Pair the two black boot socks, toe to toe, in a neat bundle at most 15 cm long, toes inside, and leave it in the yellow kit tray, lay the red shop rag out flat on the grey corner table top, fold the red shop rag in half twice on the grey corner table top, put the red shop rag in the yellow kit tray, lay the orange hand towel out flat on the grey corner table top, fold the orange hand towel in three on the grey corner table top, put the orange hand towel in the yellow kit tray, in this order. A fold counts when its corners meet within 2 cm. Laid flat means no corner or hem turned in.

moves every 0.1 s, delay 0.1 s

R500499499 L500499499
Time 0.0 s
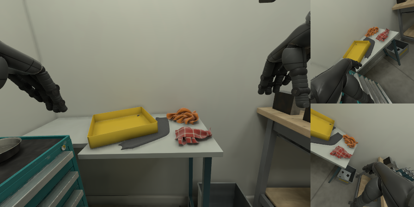C516 R569521322500600500518500598096t515488623i521606624m504606625r487607622l472604602e602529258 L448520302500600500482500402096t515512623i521394624m504394625r487393622l472396602e389526267 E512498

R500497498 L500497498
R500492497e499492496 L500492497e500494499
R500485496501500500500e499484492 L500485496501500500500e500488497
R500477495e499476489 L500479495e500482496
R500475495501500500500e497473489 L500476495501500500500e501479497
R500470497e494468489 L501471497e504476499
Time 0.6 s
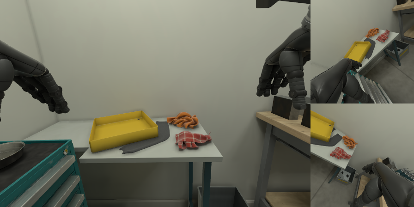C515 R569521325500600500519500598096t515488623i521606624m504606625r487607622l472604602e602528259 L448520305500600501482501402096t515512623i521394624m504394625r487393622l472396602e389527269 E512498

R500471499e493469490 L501471499e505476500
R500472500e493469491 L501472500e504476499
R501475499e495471491 L500474499e502477497
R501476499e495473492 L500475499e502478497
R501477499e496475493 L500477499e502480498
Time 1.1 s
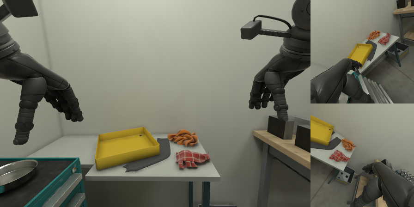C510 R571524335500600501519499598096t515488623i521606624m504606625r487607622l472604602e601529264 L450523315500600501481501402096t515512623i521394624m504394625r487393622l472396602e393532279 E512498

R500477499e495474493 L501477499e502479498
R500477499e496474493 L501477499e501479497
R500476499e495474493 L501476499e502478497
R501477499e495475494 L500477499e502479498
R501478500e495476495 L501477500e502480498
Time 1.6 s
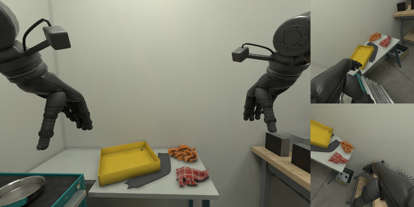C507 R573527344500600501519499598096t515488623i521606624m504606625r487607622l472604602e600531269 L452526324500600501481501402096t515512623i521394624m504394625r487393622l472396602e396535287 E512498

R501479500e496477495 L501478500e501480498
R501478500e496476495 L501477500e502479498
R501476499e495474495 L500476499e502478498
R501476499e495474496 L500477499e502479498
R500478499e495475496 L501477499e502479498
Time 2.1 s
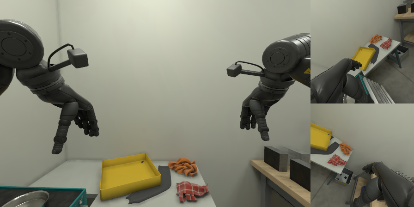C504 R575530351500600501519499598096t515488623i521606624m504606625r487607622l472604602e600531274 L454528332500600501481501402096t515512623i521394624m504394625r487393622l472396602e398538294 E512498

R501480500e496477497 L501479500e501480499
R501480500500500500500e496477497 L501479500e501480499
R501478500e496476497 L501478500e502479499
R500478499e496476497 L501478500e502479499
R500479499500500500500e497477498 L501479499500500500500e501480499
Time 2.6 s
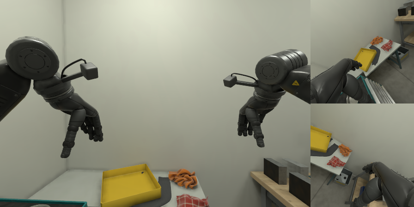C502 R576532357500600500519500598096t515488623i521606624m504606625r487607622l472604602e599532278 L455530338500600501481501402096t515512623i521394624m504394625r487393622l472396602e400540298 E512498

R501482500e499479498 L501481499e500481499
R501485500e501481498 L501485499e498483499
R501491500e501487498 L500490500e498489499
L500496500499500500500
hold
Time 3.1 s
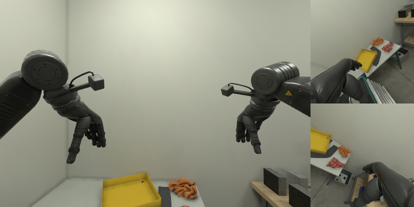C500 R577535361500600500519500598096t515488623i521606624m504606625r487607622l472604602e599533280 L456533342500600501481501402096t515512623i521394624m504394625r487393622l472396602e401543301 E512498

hold
hold
hold
hold
hold
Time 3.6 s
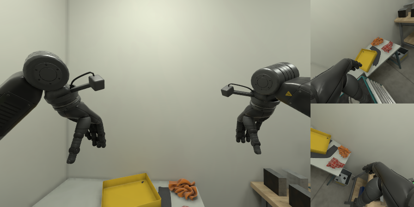C500 R577535361500600500519500598096t515488623i521606624m504606625r487607622l472604602e599533280 L456533342500600500481500402096t515512623i521394624m504394625r487393622l472396602e401542301 E512498

R499499500500500501500
R497499502502499503500
R493499504503499505500
R491499505505498507500e505502499
R487499507506498509500e505502498 L501498498
R485499508507498512500e507503497
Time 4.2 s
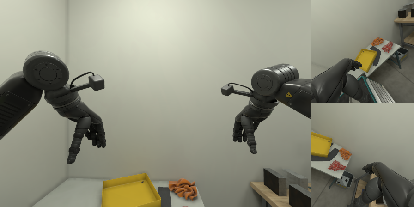C500 R574535363495600503518498598096t515488623i521606624m504606625r487607622l472604602e600534280 L456533342500600500481500402096t515512623i521394624m504394625r487393622l472396602e401542301 E512498

R481498509507497514500e506504498
R479496510508497517500e507505498
R476494510509497520500e509506498
R474492509509497523500e510508498
R472489507509497525500e510507498
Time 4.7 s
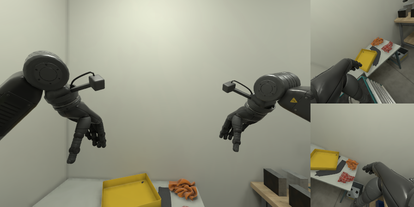C500 R563534369467593515515489598096t515488623i521606624m504606625r487607622l472604602e604537279 L456533342500600500481500402096t515512623i521394624m504394625r487393622l472396602e401542301 E512498

R471486506508497528500e510509497
R472483504507498532500e511509497
R474479502506498535500e512510495
R477475500505498538500e513510494
R482471498504498540500e513511494
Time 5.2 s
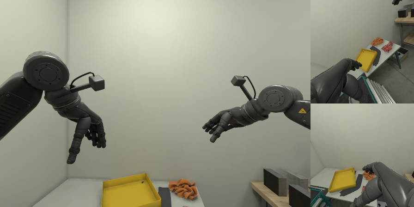C500 R549526372430568522517486598096t515488623i521606624m504606625r487607622l472604602e608540277 L456533342500600500481500402096t515512623i521394624m504394625r487393622l472396602e401542301 E512498

R489468497502499543500e514512493
R496466496500500546500e514513493
R505466496498500548500e514513492
R515467497497501550500e514513492
R527469498495501553500e514513491
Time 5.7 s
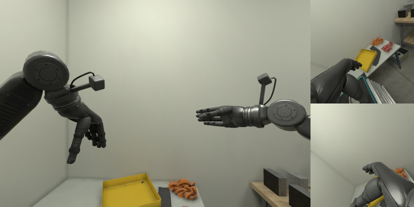C500 R543509371403506522522499598096t515488623i521606624m504606625r487607622l472604602e614545274 L456533342500600500481500402096t515512623i521394624m504394625r487393622l472396602e401542301 E512498

R538471497492501557500
R546474495487497560500
R546476492483492560500
R544480491482487559500
R543487491481485558500
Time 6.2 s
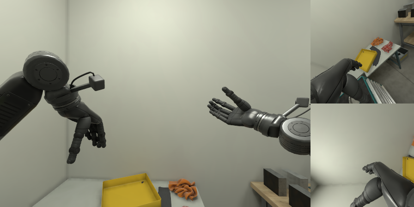C500 R561494371435429527505532595096t515488623i521606624m504606625r487607622l472604602e621551270 L456533342500600500481500402096t515512623i521394624m504394625r487393622l472396602e401542301 E512498

R542496494480484557500e510515492
R541503496479484556500e509515493
R538511497478484555500e509515492
R533518498478484553500e509512490
R527525497478485551500e508511491
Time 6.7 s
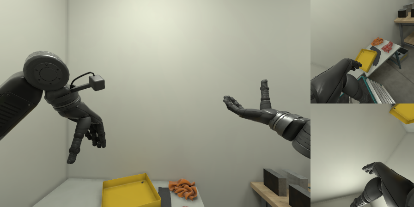C500 R584492370505413550445539574096t515488623i521606624m504606625r487607622l472604602e625557266 L456533342500600500481500402096t515512623i521394624m504394625r487393622l472396602e401542301 E512498

R520529496478485549500e508513491
R513533495477486547500e508513490
R508537494476487545500e507509490
R506548493472490544500e507511490
R505563492467494543500
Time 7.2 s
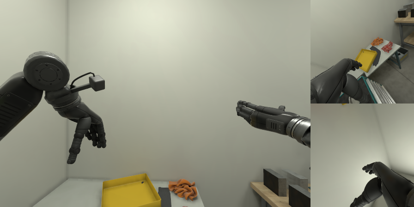C500 R595511370543468584411499545096t515488623i521606624m504606625r487607622l472604602e630564260 L456533342500600500481500402096t515512623i521394624m504394625r487393622l472396602e401542301 E512498

R504575488462497541500
R500579482460500538500
R496578474459501535500
R490572467460502532500
R487563461462503528500
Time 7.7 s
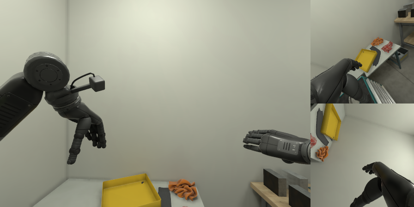C500 R595546364538542582418474551096t515488623i521606624m504606625r487607622l472604602e633568255 L456534342500600500481500402096t515512623i521394624m504394625r487393622l472396602e400543301 E512498

R486555458464503524500
R486546457467503520500
R487538458469503517500e503507493
R487532459472502514500e502507495
R488526461475502511500
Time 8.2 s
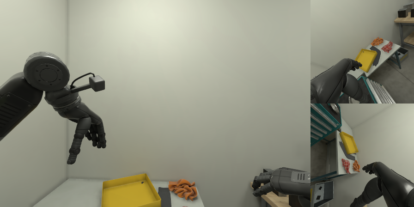C500 R589574343515590541430480569096t515488623i521606624m504606625r487607622l472604602e635571250 L456533342500600500481500402096t515512623i521394624m504394625r487393622l472396602e401542302 E512498

R490520465478502509500
R492515469481501507500
R494510475485501506500
R496507480489501504500
R497504486492501502500
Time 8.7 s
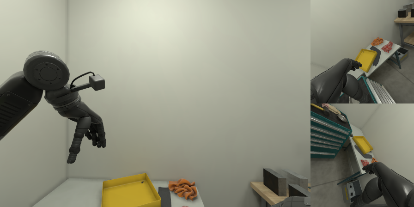C500 R584585325501600506434497575096t515488623i521606624m504606625r487607622l472604602e636573247 L456533342500600500481500402096t515512623i521394624m504394625r487393622l472396602e401542302 E512498

R498502492495500501500
hold
R499499499
hold
hold
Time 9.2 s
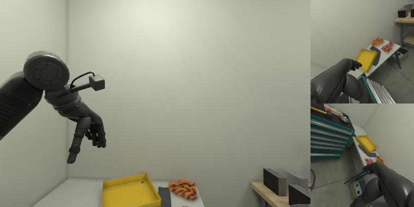C500 R583586322500600500434500576096t515488623i521606624m504606625r487607622l472604602e636573247 L456533342500600500481500402096t515512623i521394624m504394625r487393622l472396602e401542302 E512498

hold
hold
hold
R499498499
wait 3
B501500500
B504501501
B511502502
B519504504
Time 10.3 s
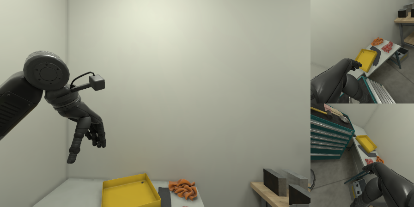C500 R583585322500600500434500576096t515488623i521606624m504606625r487607622l472604602e636573247 L456533342500600500481500402096t515512623i521394624m504394625r487393622l472396602e401542302 E512498

L499501504500500500500 B526506506
B532507507
B539509508
B545510510
B550511511
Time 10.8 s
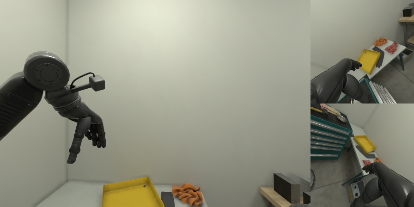C500 R583585322500600500434500576096t515488623i521606624m504606625r487607622l472604602e636573247 L456533342500600500481500402096t515512623i521394624m504394625r487393622l472396602e401542302 E512498

B553512512
B557513513
B562514514
B564514514
B566515514
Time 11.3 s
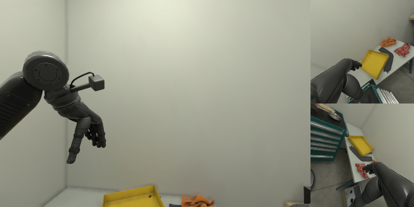C500 R583585322500600500434500576096t515488623i521606624m504606625r487607622l472604602e636573247 L456533342500600500481500402096t515512623i521394624m504394625r487393622l472396602e400542302 E512498

B566515514
B567515514
B567515515
B565514515
B563514514
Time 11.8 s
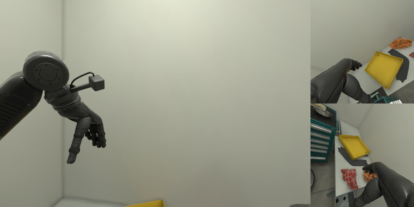C500 R583585322500600500434500576096t515488623i521606624m504606625r487607622l472604602e636572247 L456533342500600500481500402096t515512623i521394624m504394625r487393622l472396602e400542302 E512498

B561513513
B556513512
B551511511
B546510510
B542509509
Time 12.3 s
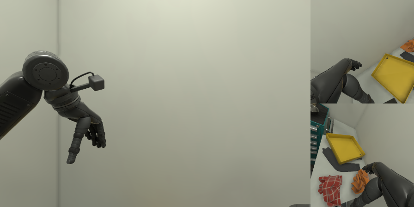C501 R583586321500600500434500576096t515488623i521606624m504606625r487607622l472604602e636572245 L456533342500600500481500402096t515512623i521394624m504394625r487393622l472396602e400542300 E512498

B536508508
B529507506
B522505505
B515503503
B508502502
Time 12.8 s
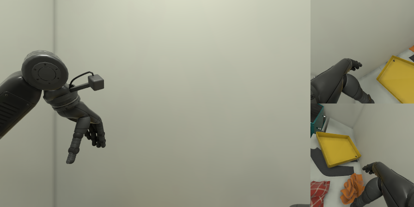C501 R583585321500600500434500575096t515488623i521606624m504606625r487607622l472604602e637572246 L456533341500600500481500402096t515512623i521394624m504394625r487393622l472396602e400542301 E512498

L501498497
hold
hold
hold
hold
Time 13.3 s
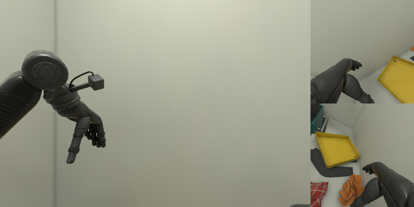C500 R583585322500600500434500576096t515488623i521606624m504606625r487607622l472604602e636572247 L456533342500600500481500402096t515512623i521394624m504394625r487393622l472396602e401542302 E512498

hold
hold
hold
hold
E498509
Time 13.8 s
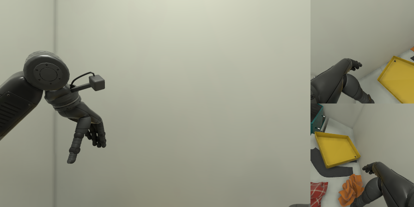C500 R583585322500600500434500576096t515488623i521606624m504606625r487607622l472604602e636572247 L456533342500600500481500402096t515512623i521394624m504394625r487393622l472396602e401542301 E512498

E493532
E486565
E479599
E474625
E471639
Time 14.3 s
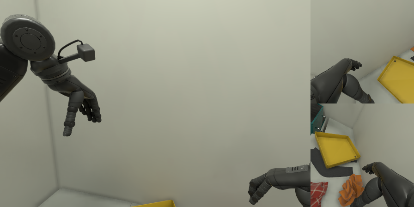C512 R579581324500600500431500572096t515488623i521606624m504606625r487607622l472604602e635568251 L451528338500600500485500401096t515512623i521394624m504394625r487393622l472396602e397538295 E509511

E471639
E474624
E480595
E488559
hold
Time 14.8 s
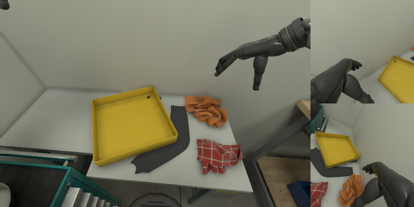C551 R565566336500600500422500562096t515488623i521606624m504606625r487607622l472604602e631553271 L436513333500600500499500400096t515512623i521394624m504394625r487393622l472396602e389522283 E501549

hold
hold
hold
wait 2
R494502501501497500500t500502501i500498501m500497500r500497500l500498501 L500506499500503501500t500498501i500502501m500503500r500503500l500502501e495502495
R488506503501494500500t500508501i500492501m500492500r500492500l500494503 L500514498499506502500t500492501i500508501m500508500r500509500l500506503e490504490
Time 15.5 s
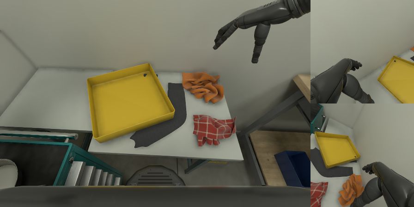C557 R563564338500600500421500561096t515488623i521606624m504606625r487607622l472604602e630551275 L434511333500600500501500400096t515512623i521394624m504394625r487393622l472396602e388520282 E500555

R477513506502488500500t500511501i500489501m500488500r500488500l500492504 L499527497499511503500t500489501i500511501m500512500r500512500l500508504e484508484
R469517508503484499500t500512500i500487500m500488500r500488500 L498537496498515504500t500488500i500513500m500512500r500512500e481516484
R462521510504480499500t500512500i500489500m500488500r500488500l501495502 L498545496498519505500t500488500i500511500m500512500r500512500l501505502e481523486
R460522511505479499500t500512500i500489500m500488500r500488500l501493503 L499549496497521506500t500488500i500512500m500512500r500512500l501507503e483526489
R460523512505479500500t500514500i500488500m500488500r500488500l500489503 L500550496497521506500t500486500i500512500m500512500r500512500l500512503
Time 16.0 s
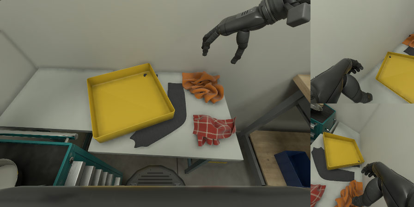C557 R552570341501600504410499544073t515503624i521590625m504591625r488591622l472596607e625553283 L434525332494600498481497402073t515497624i521410625m504409625r488409622l472404607e381526276 E500555

R460523512505479500500t500513500i500489500m500488500r500488500l500485502 L500550494497521506500t500487500i500511500m500512500r500512500l500515502
R460524511505478500500t500504500i500499500m500499500r500495500l500490500 L500549494498521506500t500496500i500501500m500501500r500505500l500510500
R460523511505478500500t501513498i500494499m500497499r500495500l500493499 L500549494498521506500t501487498i500506499m500503499r500505500l500507499
R460522511505479500500t500501500i500497500m500497500l500500499 L500549494498521506500t500499500i500503500m500503500r500502500l500501500
R461522511505479499500t500502500i500497500m500498500r500498500l500498500 L500549494497520506500t500497500m500503500l500502500
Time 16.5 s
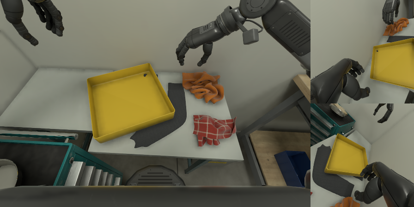C557 R533581347498599511400497509046t515518624i521578625m504579625r488577622l473579609e613560296 L433549330483598498450489414046t515482624i521422625m504421625r488423622l473421609e375538271 E500555

R460523511505478499500t500512498i500492499m500494499 L501550494497521506500t501487498i500509499m500506500
R461524511505479499500t499500500i500499500m500499500e463510522 L501550494497521506500t499500500i500501500m500501500
R464525510505481500500t500497500m500499500e466509518 L500550494498521506500t499504500i500498500m500501500
R470527508504483500500e471509513 L500549494498521506500t499509501
R480532505503488500500t500496501 L501549494498521507500i500498500
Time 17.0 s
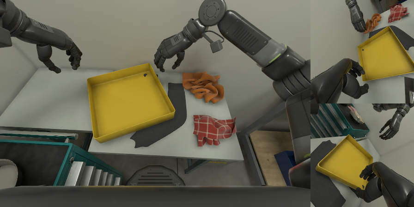C557 R514593353495598517403499475035t515523624i521573625m504574625r488575622l473577609e596565307 L433573328473596501425479437034t515476624i521428625m504426625r488425622l472423609e372547266 E500555

R489537503502493500500 L502549494498520506500
R496535501 L502548495498517505500
R500528499 L501547495498513504500
R501517499 L500545497499508503500
R501508498 L500541498
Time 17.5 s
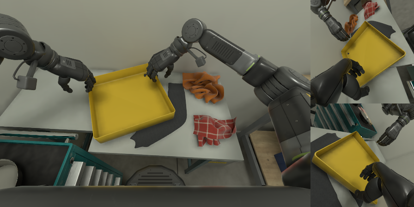C557 R508609355493598519407500464040t515519625i521574625m504574625r488575622l473577609e590573308 L433597326465593507412470463040t515481624i521426625m504426625r488425622l472423609e371554264 E500555

L501532499
L501521499
L501510499
hold
hold
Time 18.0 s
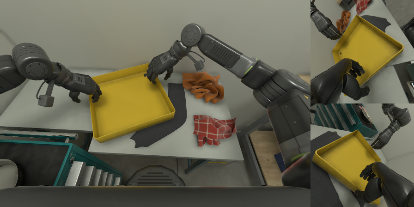C557 R508611355493598519407500464040t515519625i521574625m504574625r488575622l473577609e590574307 L433611326464593508412469465040t515481624i521426625m504426625r488425622l472423609e371558264 E500555

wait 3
R502499499 L502498498
hold
hold
L501498499
hold
hold
R501503499 L501503499
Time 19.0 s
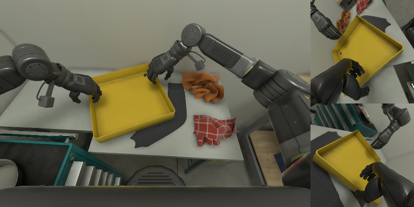C557 R508611355493598519407500464040t515519625i521574625m504574625r488575622l473577609e590574307 L433611325464593508411469465040t515481624i521426625m504426625r488425622l472423609e371558264 E500555

R502509499 L501508499
R502516499 L501515499
R502520500 L500520499
R501522499 L500522498
R501521499 L500522498
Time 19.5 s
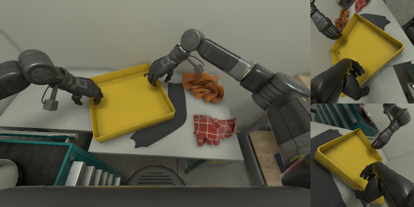C557 R508616355493598519407500464040t515519625i521574625m504574625r488575622l473577609e590576307 L433616325464593508412469465040t515481624i521426625m504426625r488425622l472423609e371559264 E500555

R501518499 L501518498e500502500
R502513499 L501513499
R501507499 L501506500
R501502499
hold
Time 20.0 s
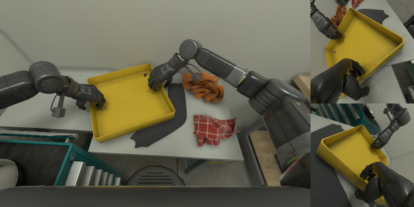C557 R508624355493598519407500464040t515519625i521574625m504574625r488575622l473577609e590580305 L432624325464593508412469465040t515481624i521426625m504426625r488425622l472423609e371561264 E500555

hold
Rt500504500i500497500m500498500r500497500l500497500 Lt500498500i500502500m500502500r500503500l500503500
Rt500506500i500495500m500496500r500495500l500494500 Lt500495500i500504500m500505500r500505500l500505500
Rm500496500r500495500 Li500504500r500505500l500505500
Rt500505500i500495500m500496500r500495500l500495500 Lt500496500i500504500m500505500r500505500l500505500
Rt500505500i500495500m500496500r500495500l500495500 Lt500497500i500504500m500505500r500505500l500505500
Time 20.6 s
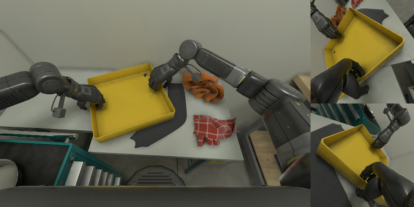C557 R508625355493598519407500464030t515525625i521569625m504571625r488570622l472571609e589580305 L433624325464593508411469465031t515476624i521430625m504430625r488430622l472428609e371561264 E500555

Ri500495500m500496500r500495500l500495500 Lt500497500i500504500m500505500r500505500l500505500
Rt500505500i500495500m500496500r500495500l500495500 Lt500497500i500504500m500505500r500505500l500505500
Rt500504500i500495500m500496500r500495500l500495500 Lt500497500i500504500m500505500r500505500l500505500
Rt500504500i500495500m500496500r500495500l500495500 Lt500496500i500504500m500505500r500505500l500505500
Rt500505500i500495500m500496500r500495500l500495500 Li500504500m500505500r500505500l500505500
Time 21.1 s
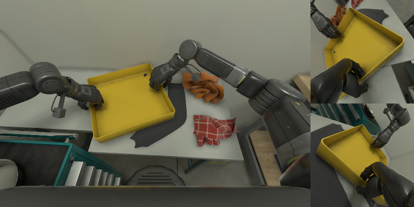C557 R508625355493598519407500464016t515532625i521561625m504564625r488562622l472564609e589580305 L433624325464593508411469465020t515472624i521436625m504438625r488438622l472436609e371561264 E500555

Rt500505500i500495500m500496500r500495500l500495500 Lt500496500i500505500m500505500r500505500l500505500
Rt500505500i500495500m500496500r500495500l500495500 Lt500496500i500505500m500505500r500505500l500505500
Rt500505500i500494500m500496500r500494500l500495500 Lt500496500i500505500m500501500r500505500l501505500
Rt500505500i500494500m500496501r500494500l500495500 Lt500496500i500505500m500499500r500505500l501505500
Rt500501499m500496500 Lt500496500i500505500r500505500
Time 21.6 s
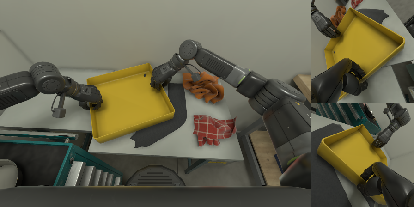C557 R508625355493598519407500464004t515538625i521554626m504558625r488554622l472556609e589580305 L433624325464593508411469465009t515466624i521442626m504443626r488445622l472444609e371561264 E500555

Rt500500499i500499499m500495500r500499499 Lt500496500i500500499r500501500
Rm500494500 Lt500496500i500500499l500501500
Rt500506498i500494498m500499499r500498499l501497500 Lt500496500r500500499
Rt501517494i499488496m500498498l501496500 Lt500496500i500499500
Rt503526489i498483493m500496496r501497499 Lt500496500
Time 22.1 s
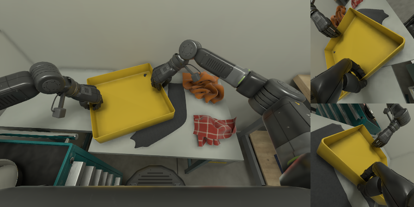C557 R508625355493598519407500464000t515538624i521552626m504553625r487553622l472552609e589580305 L433624325464593508411469465004t515461624i521443625m504442626r487446622l473447609e371561264 E500555

Rt503529487i498482492m500494497r501496498l501498499 Lt501491497i500505499m500504499r500502499l500499500
Rl501498499 Lt502481492i499511496m500506497r501503499
Rm501496498 Lt503474487i499515494m500508496r501505498
hold
Li499514494m501507497l500501500
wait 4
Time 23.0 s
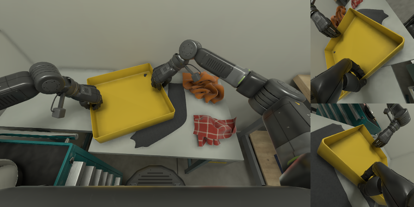C557 R508625355493598519407500464000t515539624i520551626m505552624r488552622l472552609e589580305 L433624325465593508411469466000t516458624i520444625m505444625r487447622l472447609e371561264 E500555

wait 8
Rt504527487m500497498r500497499l502497499
hold
hold
R501494498 L501494498
R501489497 L501489497
R501482496 L501482495
R501479495e505489502 L500479494
R501479495 L501480495
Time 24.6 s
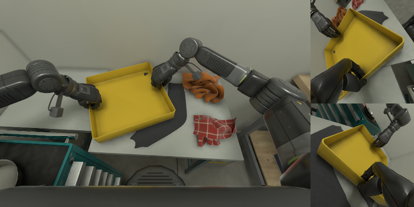C557 R508622354493598519407500463000t515539624i520551626m505553624r487552622l472551609e590579305 L433621324465593508411469466000t516458624i520444625m505444625r487447622l472447609e371560262 E500555

R501484495m500497499 L501484496
R501490497
L500495499
hold
L501498499
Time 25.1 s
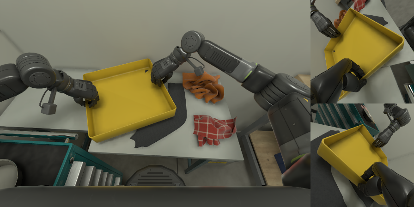C557 R508616353493598519407500464000t515539624i520551626m505553624r487552622l472551609e591576306 L432616323465593508411469466000t516458624i520444625m505444625r487447622l472447609e370558262 E500555

hold
R499498499500501501500 L499498500500500501500t502476489m500506498r501505498
R496499498500502501500 L494499503500501501500
R490499497500505501500 L486499507500503501500
R483499495500507500500 L478500511500506500500
R478499494500508500500 L472499515500508500500
